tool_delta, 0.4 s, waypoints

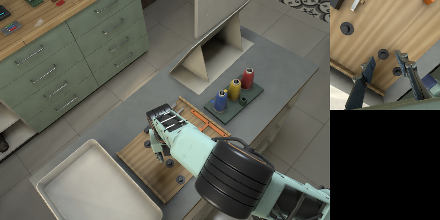R -66 897 365, 1 100 1, 99 -1 15, 53. Base. Camera 968, -8 84 53, 100 9 0

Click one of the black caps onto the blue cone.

R496495506501500500500 B500500500
